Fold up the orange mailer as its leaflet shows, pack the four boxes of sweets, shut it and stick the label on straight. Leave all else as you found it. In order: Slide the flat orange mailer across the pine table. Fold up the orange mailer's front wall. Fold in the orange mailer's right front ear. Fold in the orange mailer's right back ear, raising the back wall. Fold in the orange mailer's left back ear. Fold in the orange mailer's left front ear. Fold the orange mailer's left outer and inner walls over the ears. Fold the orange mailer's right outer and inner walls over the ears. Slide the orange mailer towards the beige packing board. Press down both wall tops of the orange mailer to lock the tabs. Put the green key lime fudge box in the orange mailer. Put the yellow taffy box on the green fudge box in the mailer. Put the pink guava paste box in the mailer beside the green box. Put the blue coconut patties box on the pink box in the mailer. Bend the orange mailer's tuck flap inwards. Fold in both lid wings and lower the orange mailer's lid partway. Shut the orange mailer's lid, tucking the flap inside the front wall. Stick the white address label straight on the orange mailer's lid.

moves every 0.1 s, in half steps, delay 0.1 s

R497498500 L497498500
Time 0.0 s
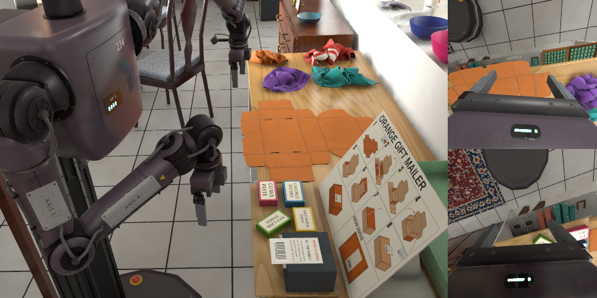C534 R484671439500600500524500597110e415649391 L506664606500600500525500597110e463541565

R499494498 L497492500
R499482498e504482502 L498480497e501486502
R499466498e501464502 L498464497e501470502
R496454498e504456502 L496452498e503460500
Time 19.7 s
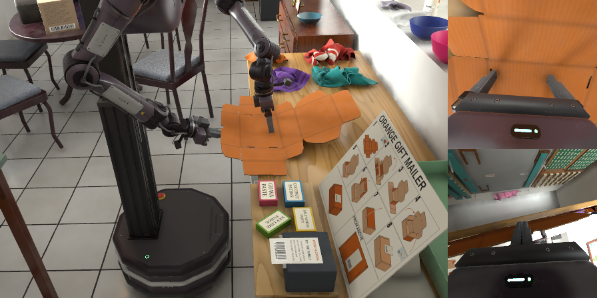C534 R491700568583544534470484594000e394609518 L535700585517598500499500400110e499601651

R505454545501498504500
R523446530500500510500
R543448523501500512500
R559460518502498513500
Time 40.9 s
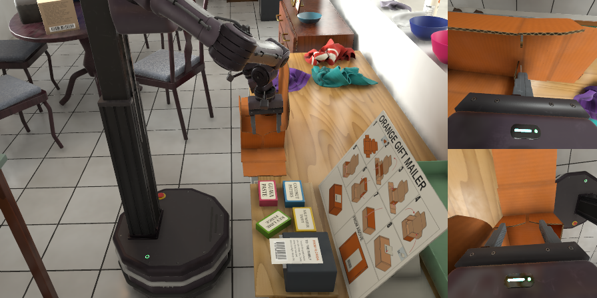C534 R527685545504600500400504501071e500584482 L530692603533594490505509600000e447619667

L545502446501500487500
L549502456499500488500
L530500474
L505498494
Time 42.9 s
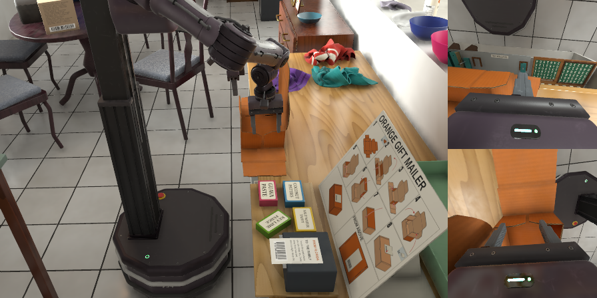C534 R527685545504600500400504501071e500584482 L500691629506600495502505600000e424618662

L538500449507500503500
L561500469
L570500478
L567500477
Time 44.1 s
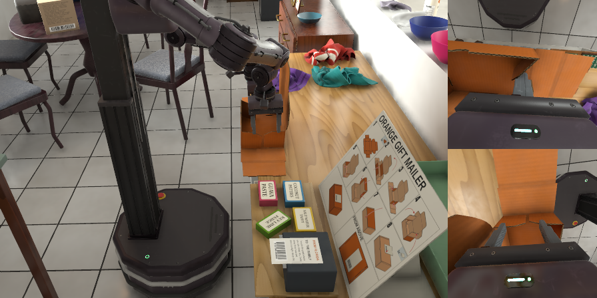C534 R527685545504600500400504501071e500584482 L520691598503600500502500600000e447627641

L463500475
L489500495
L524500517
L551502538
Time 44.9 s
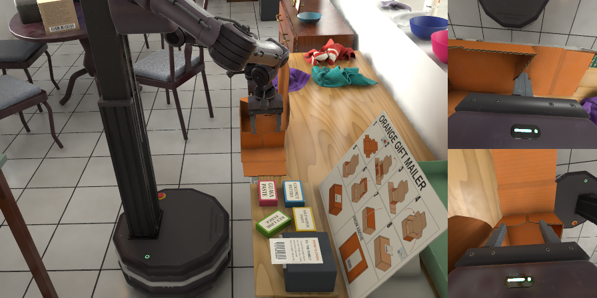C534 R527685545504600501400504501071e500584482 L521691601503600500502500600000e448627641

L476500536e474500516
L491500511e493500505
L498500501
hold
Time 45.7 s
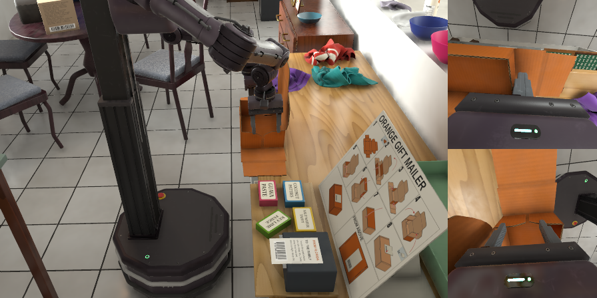C534 R527685545504600501400504501071e500584482 L517691611508600499502501600000e442625651

L462490544487504468500
L463494541489504466500
L464502540489502464500
L467518540489502464500
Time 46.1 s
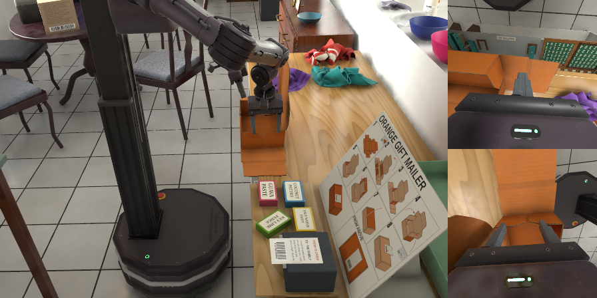C534 R527685545504600500400504501071e500584482 L510689621531595491505508600000e434605685

L467532540492504464500
L467544540495504465500
L466552539495504465500
L468554535494504463500
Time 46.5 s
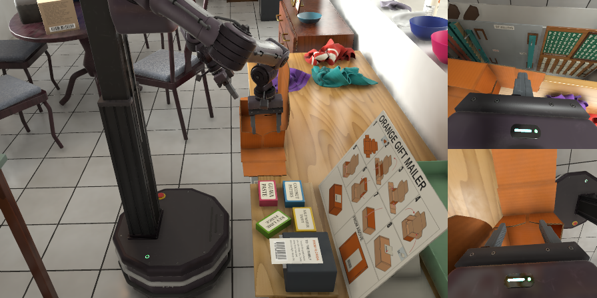C534 R527685545504600500400504501071e500584482 L503696630554583483510513599000e428594693

L475554530495504465500
L490548514495506465500
L509538499494508467500
L530522491497506478500
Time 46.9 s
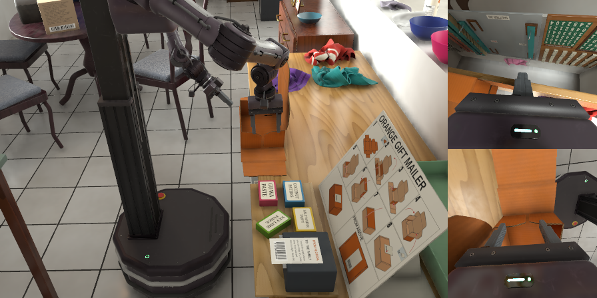C534 R527685545504600500400504501071e500584482 L498708636573565477518515597000e422600686

L549506493498502487500
L557496497
L552488500
L530464501501500504500
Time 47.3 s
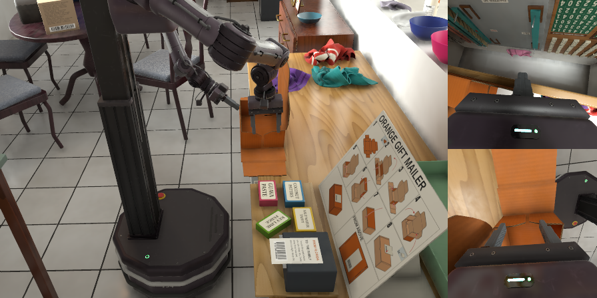C534 R527685545504600500400504501071e500584482 L508710635579555474522515596000e425607680

L510440503500500507500
L499432496500502510500
L500432483498502514520
L500432473497502517500
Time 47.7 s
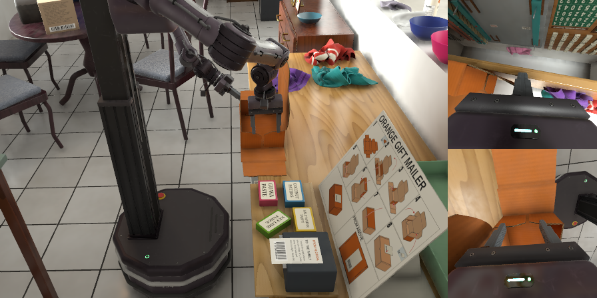C534 R527685545504600500400504501072e500584482 L511699635576559473522516596000e426600688

L500434466495504518540
L501436463497504519540
L501438460495506521540
L503440456493506522540
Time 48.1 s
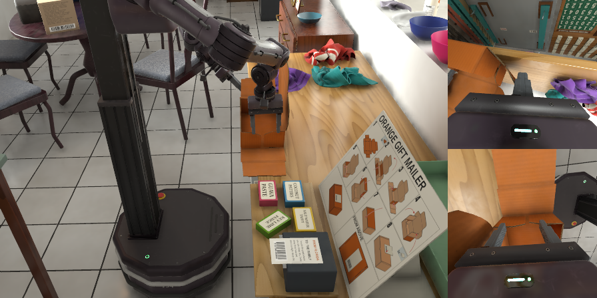C534 R527684545504600500400504501071e500584482 L511685629567568470521521596000e430590696

L504444453492506523540
L503460444490506524540
L501476436490506527540
L502496433491506526500
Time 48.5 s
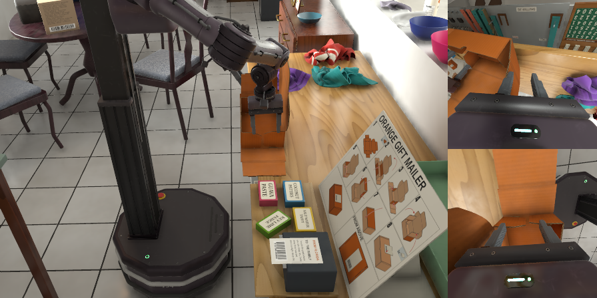C534 R527685545504600500400504501071e500584482 L512674618553577464521530593045e436585700

L502514433494504526500e531564464
L500530437495502528500
L503540442500500527495
L503548452505498528500
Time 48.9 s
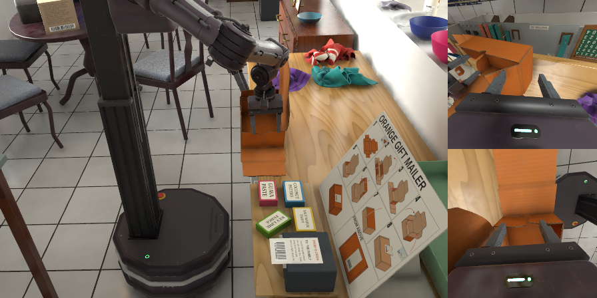C534 R527685545504600500400504501071e500584482 L512677605535584459517538591070e441598692

L502548464511496526484
L501544480519496523500
L501542494527494520482
L502544499530494518500
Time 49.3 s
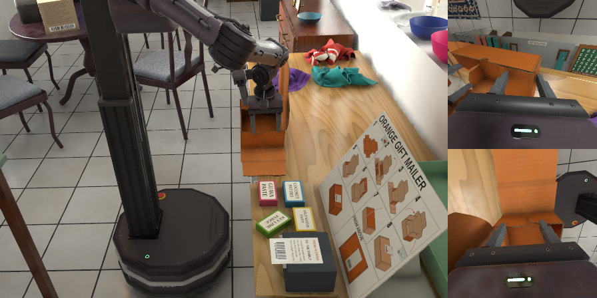C534 R527684546504600501400504501072e500584482 L513686598519593467508532594056e450611680

L500548497532496514489
L500544503533496509500
L497540502529496507490
L495530511518498505500
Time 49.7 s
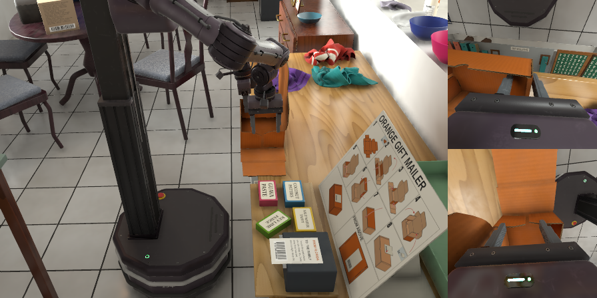C534 R527685546504600500400504501072e500584482 L514694600510599492502508600038e458618667

L494520509
L495512513
L498504514
hold
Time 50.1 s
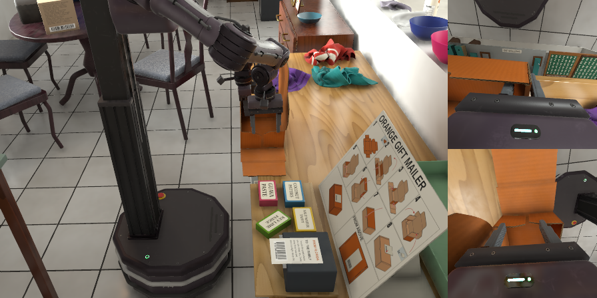C534 R527685546504600501400504501072e500584482 L513698602508600500501500600029e459619664

L498500504502500499500
hold
L498500501500500500471
hold
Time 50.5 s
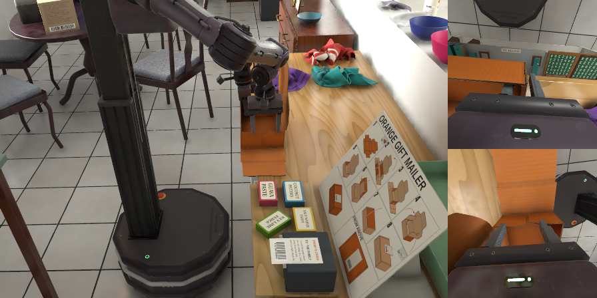C534 R527685546504600501400504501072e500584482 L513698603509600500501500600029e459619665

hold
hold
hold
hold
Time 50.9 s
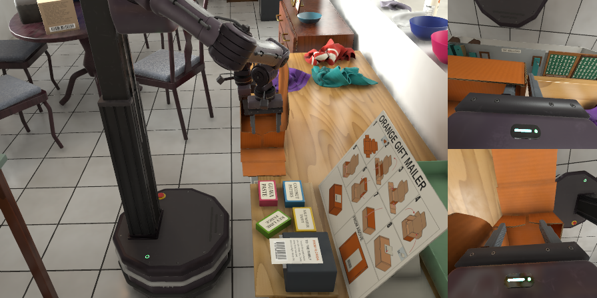C534 R527685546504600501400504501072e500584482 L513698603509600500501500600015e459619665

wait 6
L500500500
hold
hold
R482478495498500501460
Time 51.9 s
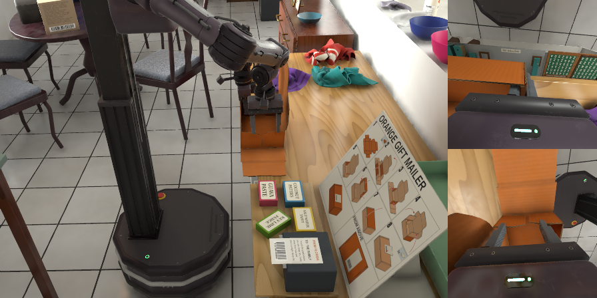C534 R527685546504600501400504501072e500584482 L513698604509600500501500600009e459619665

R466446490498500501460
R460454464500500497460
R455490436500508497500
R468504451502546499500e466494458
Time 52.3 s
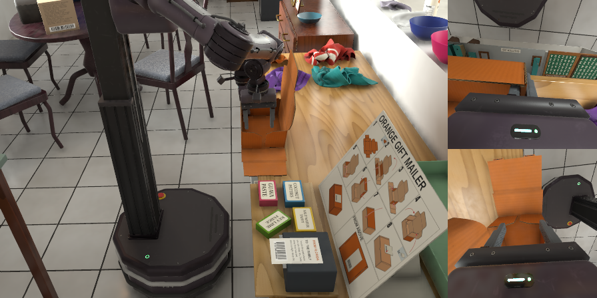C534 R520677540504600500400504501067e497581476 L513698604509600500501500600009e459619666

R489502481503586500460e484506487
R500500500504606502460e490516500
R502500503506608501468
R500500503504608499500 L498500501
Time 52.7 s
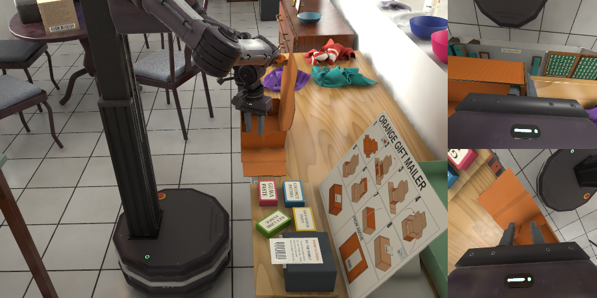C534 R517678536503600500421502561032e492582471 L513698603509600500501500600009e459618665

R494502499504602499500
R485512486509568489500
R473522475513532476500e435492443
R465528468514518471500e422480435
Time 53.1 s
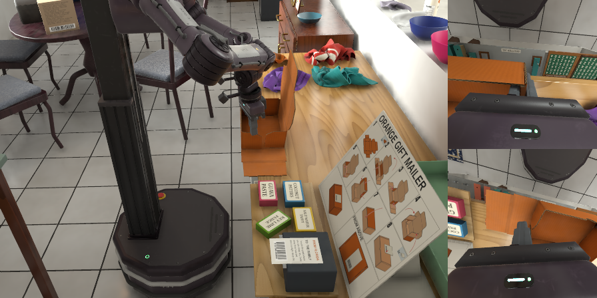C534 R515680534510599503471500596000e486585468 L513698603509600500501500600009e459618666

R465528468514514468500
R467526470513512469500e415482452
R468526471512510472500e423488463
R469532470514508471500e436498479
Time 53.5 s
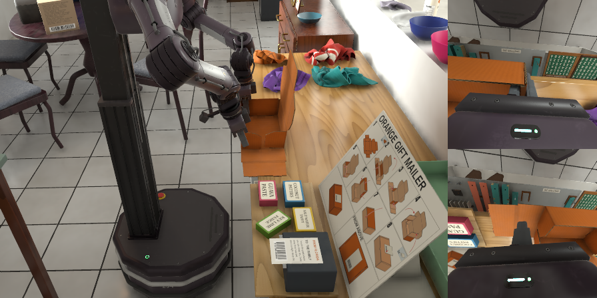C534 R508686528532594510481496598000e468582456 L513698603509600500501500600009e459619665

R471538466513508469500e447512491
R469546463511508468500
R468552461512506465500
R466554462514504464500
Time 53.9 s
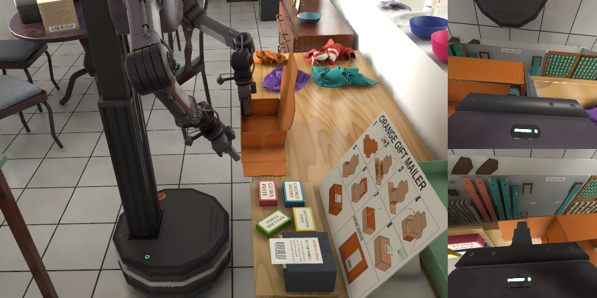C534 R501696520552584515487491599000e457584453 L513698603509600500501500600009e459619665

R468556464512504465500
R478552476511502463500
R495546493509496464500
R518532505505494469500
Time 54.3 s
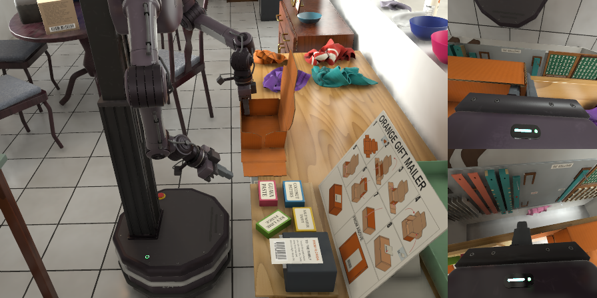C534 R496708514572566521485485598000e451596460 L513698603509600500501500600009e459619665

R540516509503496481500
R552502505502498489500
R557494501e527500503
R544476501498500501500
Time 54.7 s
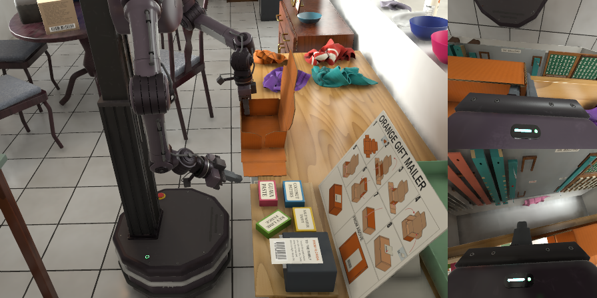C534 R505711515580555525481485597000e451605467 L513698603509600500501500600009e459619665

R520450498499500506500
R500436500501498509500
R497432510501498512500
R500432522500498514520
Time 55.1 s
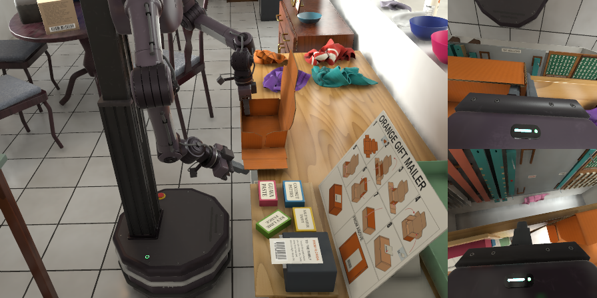C534 R510700515577559525481484597000e455597461 L513698603509600499501500600009e459619665

R500432532503496518500
R499434537505496518540
R499436537505496518540
R500440539507494520540
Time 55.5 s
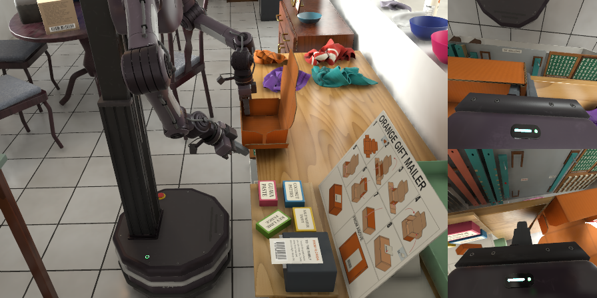C534 R510686521568568528481479596000e454584453 L513698603508600499500501600009e459619666

R501442543508494521540
R502450552509494523540
R501466560510492525530e522484500
R501488565510494528522
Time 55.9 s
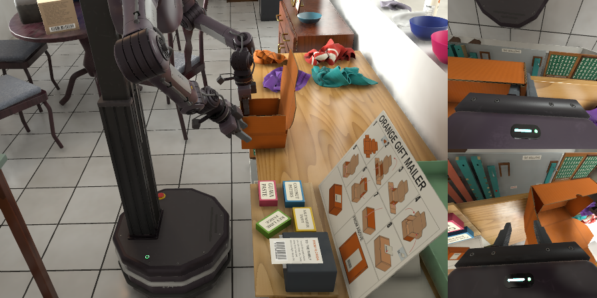C534 R510674531554577535482470594055e454574449 L513698603509600499501501600009e459619666

R501506568507496527500
R501522565506496525500
R501536560504498527500
R501544553500500527496
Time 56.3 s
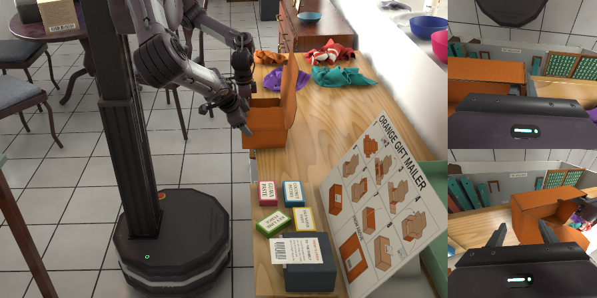C534 R511676543539583540485463592069e463579453 L513698604509600499500501600009e459619666

R503546542492502527500
R502546528485506528485e562540554
R504542512477506523500
R502540499471506518477
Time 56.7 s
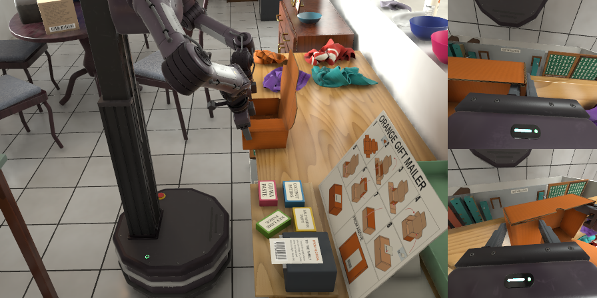C534 R512687552519592533495467594064e475588462 L513698604509600500500500600009e459619665

R500540497469506515500
R499544498468504510490
R498544494466504507500
R497538492476504504491
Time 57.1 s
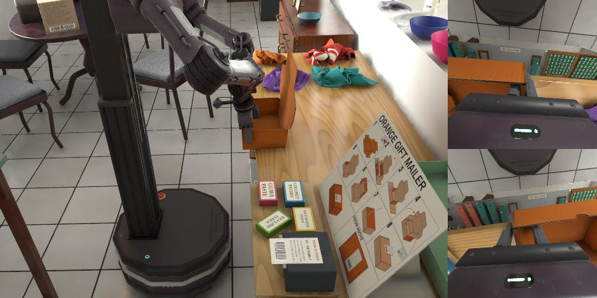C534 R513694550511599508501492600039e485595474 L513698604510600500500500600009e459618666

R495522486490502502500
R495512486
R496508483
R496502488
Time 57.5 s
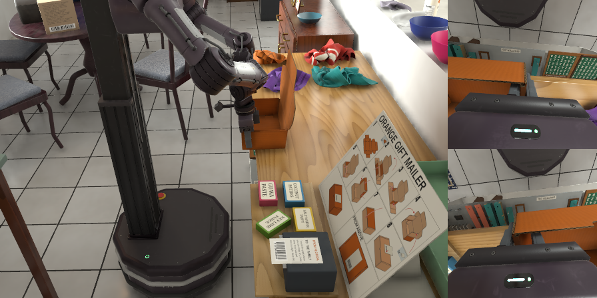C534 R512698547509600500502500600030e488598480 L513698603509600500501500600009e459619665

hold
hold
R499502496497500500470
hold
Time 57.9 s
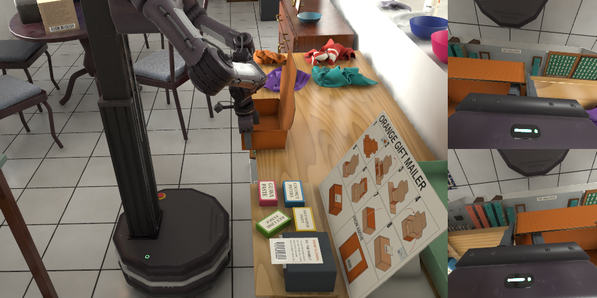C534 R512698546509600501502499600030e487598479 L513698603509600500501500600009e459619665

hold
R499502496
hold
hold
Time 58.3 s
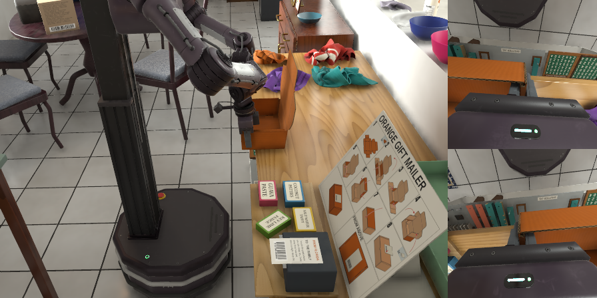C534 R512698546509600500501500600009e487597478 L513698603509600500501500600009e459619665

hold
hold
hold
hold
R514502478e504486488 L512498475
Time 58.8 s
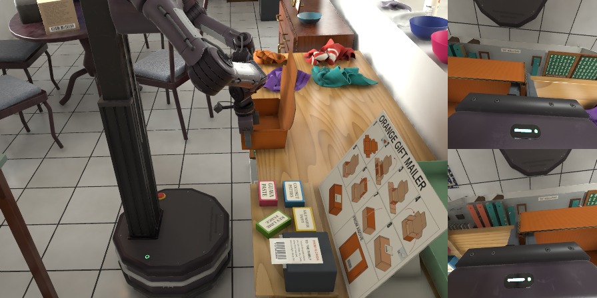C534 R512698546509600499501501600009e487597479 L513698603509600500501500600009e459619665

R527500452 L525496448500500500500
R535500439501500502500 L530496435500498500500
R534500437 L527496434
R531500439500500500500 L527498434
